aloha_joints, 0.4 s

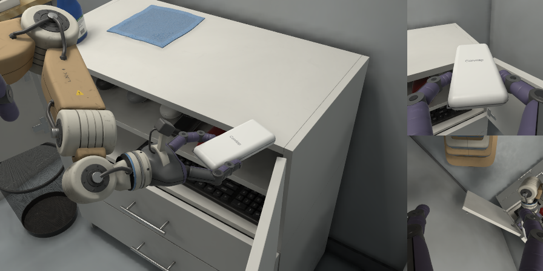R joints 158 -19 -126 50 50 105 -165, 279 55 1127, 0 0 -100, 0 100 0, 126, tips 0 -74 146, 0 74 147. L joints 84 52 -108 128 -27 -99 -134, 503 346 835, 89 37 -26, 38 -93 -1, 61, tips 0 40 145, 0 -37 146. Torso joints 342. Camera 410 -197 1340, 9 76 -65, 99 -16 -5
[1.472, 0.900, -1.880, 2.227, -0.476, -1.722, -2.344, 0.48, 0.000, 0.040, 0.145, 0.000, -0.037, 0.146, 2.759, -0.332, -2.203, 0.868, 0.879, 1.826, -2.885, 1.00, 0.000, -0.074, 0.146, 0.000, 0.074, 0.147, 0.342]

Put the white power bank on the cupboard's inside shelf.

[1.323, 0.850, -1.901, 2.171, -0.427, -1.785, -2.288, 0.37, 0.000, 0.006, 0.136, 0.000, 0.009, 0.128, 2.759, -0.332, -2.204, 0.867, 0.879, 1.826, -2.885, 1.00, 0.000, -0.074, 0.146, 0.000, 0.074, 0.147, 0.342]
